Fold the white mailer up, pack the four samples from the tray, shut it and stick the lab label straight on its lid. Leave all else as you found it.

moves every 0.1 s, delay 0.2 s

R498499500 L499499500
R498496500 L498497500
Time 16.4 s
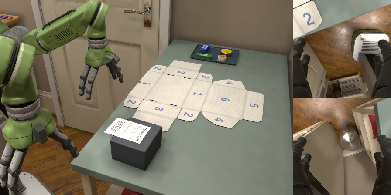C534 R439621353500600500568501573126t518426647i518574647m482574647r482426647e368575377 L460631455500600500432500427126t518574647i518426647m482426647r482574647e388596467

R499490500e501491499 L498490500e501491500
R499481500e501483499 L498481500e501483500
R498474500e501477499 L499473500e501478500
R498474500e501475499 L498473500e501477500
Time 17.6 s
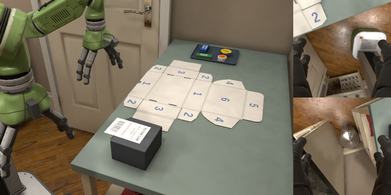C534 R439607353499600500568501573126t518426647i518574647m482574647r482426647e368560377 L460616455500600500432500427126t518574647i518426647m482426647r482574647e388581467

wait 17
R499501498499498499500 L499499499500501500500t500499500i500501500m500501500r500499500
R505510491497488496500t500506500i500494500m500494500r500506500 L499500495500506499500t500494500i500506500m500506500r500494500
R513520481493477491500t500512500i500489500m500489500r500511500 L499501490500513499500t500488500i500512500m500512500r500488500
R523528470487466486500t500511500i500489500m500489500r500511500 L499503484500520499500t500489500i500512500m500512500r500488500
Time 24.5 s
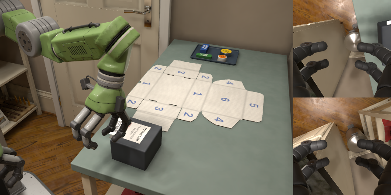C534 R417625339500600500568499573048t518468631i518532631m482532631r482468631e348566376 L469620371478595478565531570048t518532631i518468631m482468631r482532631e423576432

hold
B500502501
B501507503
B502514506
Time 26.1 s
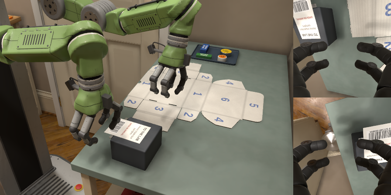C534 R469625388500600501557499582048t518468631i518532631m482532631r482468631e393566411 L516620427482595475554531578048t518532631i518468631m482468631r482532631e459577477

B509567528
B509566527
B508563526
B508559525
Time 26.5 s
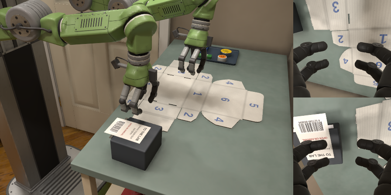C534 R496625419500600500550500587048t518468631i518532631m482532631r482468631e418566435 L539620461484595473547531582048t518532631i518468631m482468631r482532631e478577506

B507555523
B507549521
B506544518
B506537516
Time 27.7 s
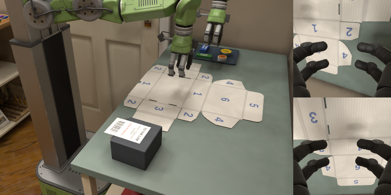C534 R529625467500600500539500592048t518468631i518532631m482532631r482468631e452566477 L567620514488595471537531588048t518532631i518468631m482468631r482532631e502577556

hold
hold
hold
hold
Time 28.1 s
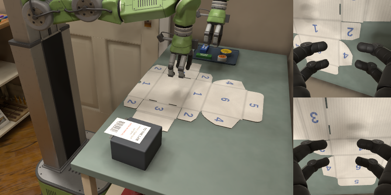C534 R529625467500600501539499592048t518468631i518532631m482532631r482468631e452566477 L567620514488595471537531588048t518532631i518468631m482468631r482532631e502577556

L498499499
hold
R498502500 L498501500
R498510500e501510500 L498509501e501500500
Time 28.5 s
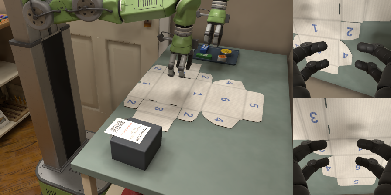C534 R529625467500600501539499592048t518468631i518532631m482532631r482468631e452566477 L567620514488595471537531588048t518532631i518468631m482468631r482532631e502577556

R497521501 L496519501
R496531501 L495528501
R495536500 L494533500
R494538500 L495534500
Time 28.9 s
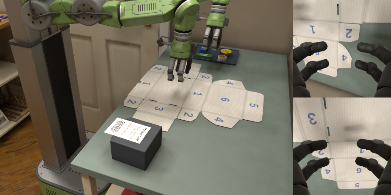C534 R528631467500600501539499592048t518468631i518532631m482532631r482468631e452569477 L566625514488595471537531588048t518532631i518468631m482468631r482532631e501578556

R494538500 L495535500
R495539501 L495535501500499499500
R496535500 L495533501
R497525500499499499500 L496528501
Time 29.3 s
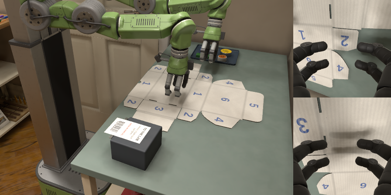C534 R527647467500600501539500592048t518468631i518532631m482532631r482468631e450576477 L564640514487595471537531588048t518532631i518468631m482468631r482532631e499584557

R498516500 L497522499
R498512500 L497517498
R497515500 L497513496
R497515500t500500501e501504500 L498508493e500506497
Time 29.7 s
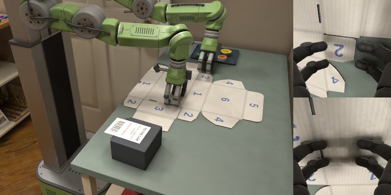C534 R526655467501600500538500592048t518468630i518532630m482532630r482468630e450581478 L563651514488595471536531588048t518532631i518468631m482468631r482532631e497589557

Ri500500502 L498504490e500505496
Rt500500502r500501502e500503500 L498503490e499504496
L498503491t500498500r500499500
Ri500501503m500501502 Lt500496500
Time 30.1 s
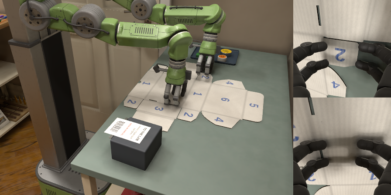C534 R526655467502600499538500592048t518468629i518532629m482532629r482467629e451581477 L562653513489595472537530588051t518535631i518468631m482468631r482534631e497591556

L499502494497500502500t500495500r500496500
Rt500501503i500501504r500502503 L499500495491500504500t500494500
Rm500502503 L499497496486500506500t500493500r500495500
Ri500502504 L499494497482500507500t500492499r500494499
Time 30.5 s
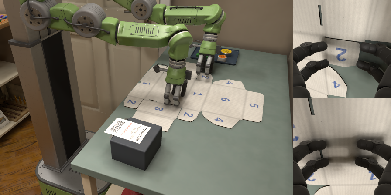C534 R526655467501600499538500592048t518467629i518531629m482531630r482467629e451581478 L562652512488595471536532588052t518536631i518468631m482468631r482535631e497591556

Ri500502504 L499493497481500507500t500491499r500493499
L499492496481500507500r500492498
Rm500503502 L499490495482500507500t500490499
L498489493483500507500t500490499r500492498
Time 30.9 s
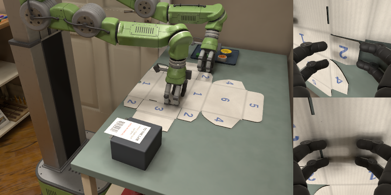C534 R526655467501600499538501592048t518468630i518531630m482531630r482467630e451580477 L562649513480585451533553578052t518536631i518468631m482468631r482535631e500590561

Ri500503504r500503502 L497489492484500506500t500490499r500492499
L496490490486500506500
Ri500504504m500504502 L496491489489500505500
Rt500501502 L496492488491500504500t500498502r500500502
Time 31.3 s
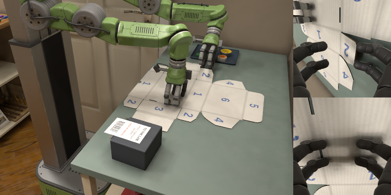C534 R526655467501600499538500592047t519468630i518531630m482531630r482467630e451580477 L563643513473571434528571565045t518529629i518468631m482468631r482528629e504587565

Rm500504502 L497494492494500503500t500501503r500504503
Ri500504504 L501498502501500500500t500504504r500507504
L504503511509500497500t500505504r500508504
L505511511515500495500t500505503r500507503
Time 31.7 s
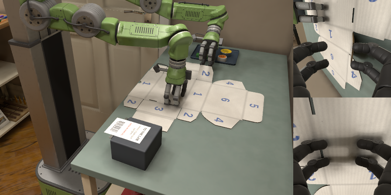C534 R526655467501600499538500592047t519469631i518532630m482532631r482468631e451580477 L562639511470563428525578558041t518525629i518468631m482468631r482525628e506586566

Rr500501502e499512500 L503517507517500494500t500504500r500503500e497500496
L502522501518500493500t500503499
Rt500499502 L500522498519499493500
R497516501 L499518494519499493500t500501499
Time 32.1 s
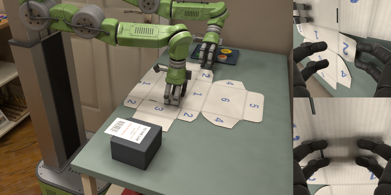C534 R526655467501600499538500592047t519469631i518532630m482532631r482469631e450581477 L563644515476578443530562572047t518531632i518468631m482468631r482532632e504586565

Rr500500502 L498513492518500493500
Rt499498502 L498508489514500495500
L497505488510500496500
L497502488
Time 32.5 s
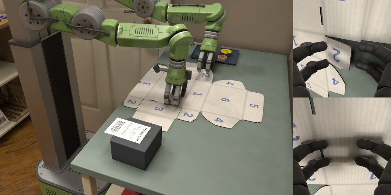C534 R526655467501600500538500592047t519469631i518532630m482532631r482469631e450582477 L562652513485592464536539585048t518532631i518468631m482468631r482532631e499589559

L496499488
Rr500500502 L496492487497500502500
Rt500499502 L496486485494500503500
Ri500504505 L495482484493500503500
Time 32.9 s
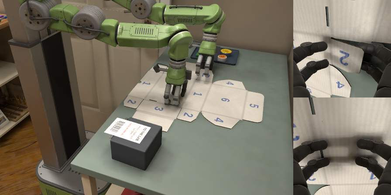C534 R526655467501600500538500592047t518469630i518532630m482532631r482468631e450582477 L561651509488594470536533587048t518532631i518468631m482468631r482532631e497589555

L494483482494500502500
Rt501499502r500500502 L494487480496500502500
L493493478500500501500
L493499477505500499500t500499500r500499499
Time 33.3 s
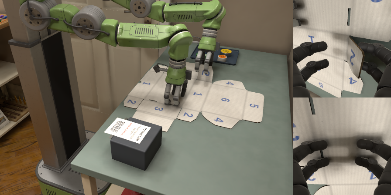C534 R526655467501600500538500592047t518469630i518532630m482532631r482468631e450582477 L558644502485591462535541584049t518533631i518468631m482468631r482533631e496588555

Rr500500502 L493505477510500496500
Rm500504502 L493509479514500494500
Ri500505504m500504501 L494512481517500494500
L495514483517500494500
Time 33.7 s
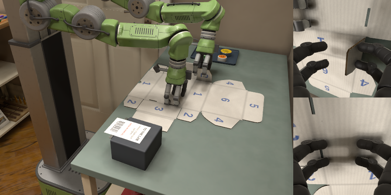C534 R526655467501600500538500593047t519469631i518532630m482532631r482468631e451582477 L554644494488595470536532587049t518532631i518468631m482468631r482532630e495587550

Rr500499502 L496515485516500494500t500499499
Rm500504501 L496517488514500494500
Rt500499502i500505505 L497516491511500495500
L499511495r500500501
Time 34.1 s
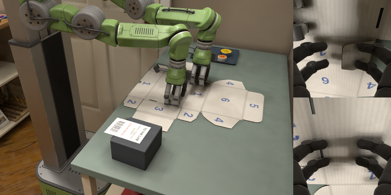C534 R526655467501600500538500593047t519469630i518532630m482533631r482468630e451582477 L552650488497600493538508592048t518532630i518468631m482468631r482532630e493585540

Rt499499502 L501504498502500499500t500500501
Ri500506505m500502501
hold
hold
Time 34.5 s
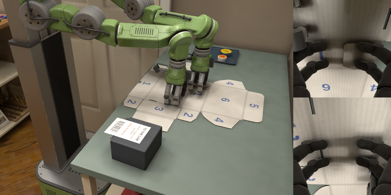C534 R526655467501600500538500593047t518469630i518532630m482533631r482468630e451582477 L551653487501600500538500592048t518532630i518468631m482468631r482532631e492584535

Rm500501501
Rt500499502 L502503500r500501500
Rr500498502 Le502506499
hold
Rm500500502
Rt501499502
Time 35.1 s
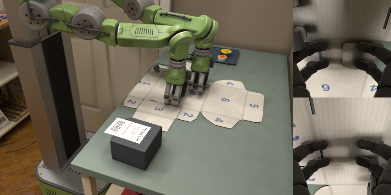C534 R526655467501600500538500593047t518469630i518532630m482533631r482468630e451582477 L552653487501600500538500592048t518532631i518468631m482468631r482531630e493585535

Lt500501500
Ri500507505 L504496505
Rt500500502m500500501 L508488512r500501501
Rr500498503 L507484524
L503486534
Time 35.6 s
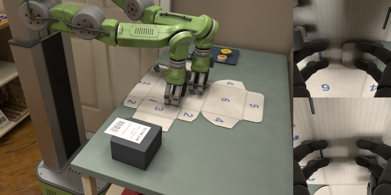C534 R526655467501600500538499593047t519469630i518532630m482533631r482468630e451582477 L552653487501600500538500592048t518532631i518468631m482468631r482532630e493585536

R497506500m500499501 L488495534r500499500
R497493498501501501500i500508505 L471502523
R499480485505501499500r500498502 L464508507
R502469468510501496500t500499500m500499500r500499500 L467508494
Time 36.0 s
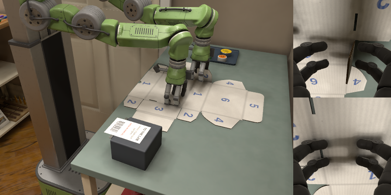C534 R526655467501600500538500593046t519469631i518532631m482533631r482468631e450582477 L552647499501600500538500592049t518532631i518468631m482468631r482533631e489589544

R505470453514500494500t500499499i500496497m500500499r500501498 L478505490
R508481446516500494500i500494496 L489502494
R511493449514500495500t500499499i500494496 Le503506497
R514501460511500495500
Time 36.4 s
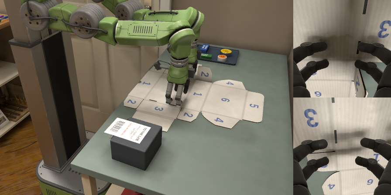C534 R527645456505599512538487591054t519469632i518538635m482532631r482467632e450578471 L541650500501600500538500592049t518532631i518468631m482468631r482532631e480594547

R510503477506500497500
R504501491
hold
hold
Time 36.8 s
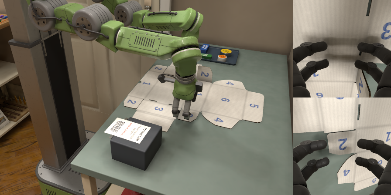C534 R532644439511595529537469588049t519468631i518533631m482532631r482468631e457574457 L540651499500600500538500592049t518532631i518468631m482468631r482532631e479595547

Re501505500 Le502498499
hold
R500503501 L500503500
R500508501 L499508500
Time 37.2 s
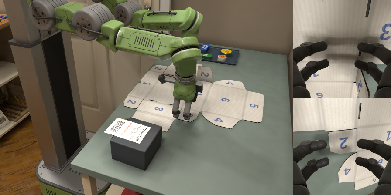C534 R532644439512595528537469588049t519468631i518533631m482532631r482468631e457575457 L540650499501600500538500592049t518532631i518468631m482468631r482532631e479595547

R499513501500501500500 L498513500
R499515501 L498514500
R499514501 L499512500500501500500
R499514503 L499513501
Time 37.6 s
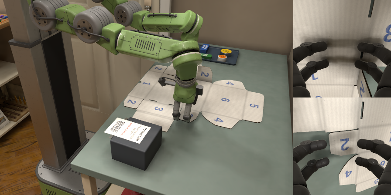C534 R532647439512595528537469588049t519468631i518533631m482532631r482468631e457577457 L540654499500600500538500592049t518532631i518468631m482468631r482532631e479595547

R501513504 L499516502
R504508507 L499516502t500499501r500500501
R506504509
R505502508t500500501 Li500500503m500499502
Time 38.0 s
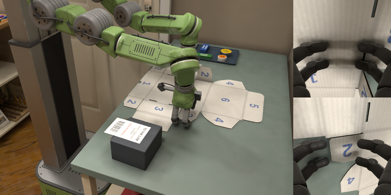C534 R532653440512595528537469588049t519468631i518533631m482532631r482468631e458579457 L540655499501600500539500592048t518533629i518468629m482468629r482532630e480596547

R504502506 Lt500499502r500500502
Rr500502500 Li500499504m500499503
R503502504503500499500t499504500r500503499
R502500503509500497500 Lt500498503r500500503
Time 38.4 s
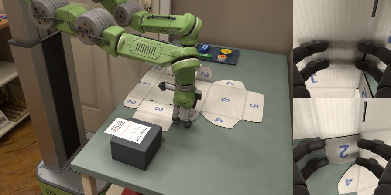C534 R533653442512595528537470588052t519465631i518533631m482532631r482466631e458579458 L540655498501600500539500592048t518533629i518468629m482469629r482532629e480596547

R502497502514500494500t500505499r500504499 Li500498505m500498504
R502495501518500493500t500506499
R502493501519500493500t500507499r500505499 Lm500497503
R502492501519500493500 Lt500498502m500497503
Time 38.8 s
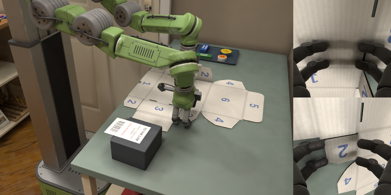C534 R533652442516592536536460584052t518464632i518533631m482532631r482465631e458578455 L540655498501600500539500592048t519533630i518469629m482469630r482532630e480596547

R503491502518500493500t500508499r500506499 Li500497504m500496503
R503489504516500493500
R504488506515500494500r500505499 L498517502
R504489508513500495500t501506501 Li500496504m500495503r500499502
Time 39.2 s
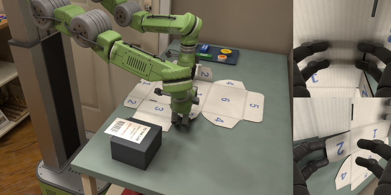C534 R533647441524579557531438572051t518466631i518533631m482532631r482467631e458577448 L540655498501600500539500592047t519532631i518469630m482469630r482532631e480596547

R504491509511500496500
R504492509510500497500t501502503r500499501
R503494506t500499503 Lt499498502m500494503
R499498497499500501500t500497504r500496502 Li500496505
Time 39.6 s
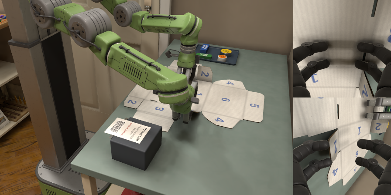C534 R533641442530566569525425561044t519473629i518533631m482532631r482473629e458574444 L540655498501600500539500592047t519532631i518469630m482469630r482532631e480595547

R496503489491500504500t500496503r500497501 Lr500500502
R496510488485501506500t500497502 Lt500500502i500496505
R499518492482500507500t500497499
R501523498482500508500t500497498r500499500 Lt500501501m500494503r500501502
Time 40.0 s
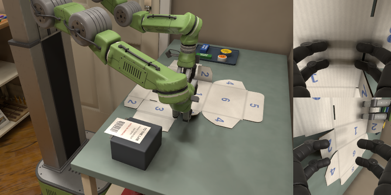C534 R533640441529567569526426562045t519472632i518533631m482532631r482469631e458574443 L540655499501600500539500592046t518530631i518468630m482468631r482531631e480595547

R503522502482500507500
R503518505482500507500 Lt500502501i500495504
R504514507482500507500
R506509509485500506500 Lt501502502
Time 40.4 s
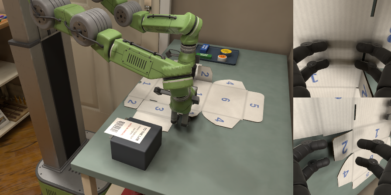C534 R532648439521584550533446578048t519468631i518533631m482532631r482468631e457576449 L540655499501600499539500592046t518530631i518468630m482469631r482532630e480595547

R506506511490500504500 Li500495505
R506502511 Lm500493503
R505499512 Lt500503502i500494505
R506492512503500499500 Lr500501503
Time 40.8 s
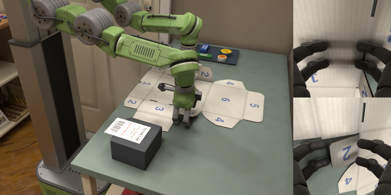C534 R533652442513594531536466587049t519468631i518533631m482532631r482468631e458578457 L540655499501600499539500592046t519531630i518468630m482469631r482532630e480596547

R507486513506500498500
R507483515507500498500
R508483517506500498500 Lm500492503
R509487519504500499500 Lr500502502
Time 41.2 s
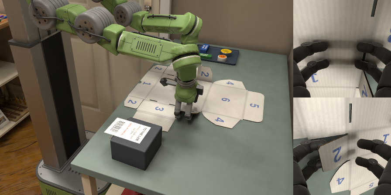C534 R535649447514593534536463586049t519468631i518533631m482532631r482468631e458578459 L540655499501600499539500592046t519531631i518468630m482469631r482532630e480596547

R510493521501500500500 Li500493505
R510499522496500502500t499501500
R510505522490500504500
R509509520485500506500 Li500492505
